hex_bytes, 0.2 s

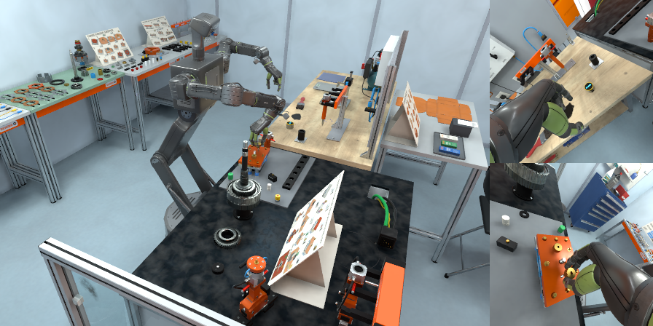R 95 861 1529, 0 100 -1, -85 -1 -53, 16, tips 14 30 124, 24 60 125, 5 62 125, -10 43 56, -22 41 51. L 200 767 2071, 0 100 0, -84 0 54, 34, tips 15 -13 124, 15 -80 125, 6 -43 74, -10 -40 66, -21 -39 60. Base. Camera 1834, 2 54 84, 100 -3 0

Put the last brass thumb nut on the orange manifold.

8057F584D800800800FE9800800800800800800800800800800800800800800800800800800800800800A5D800800800800800800800800800800800800800800800800800800
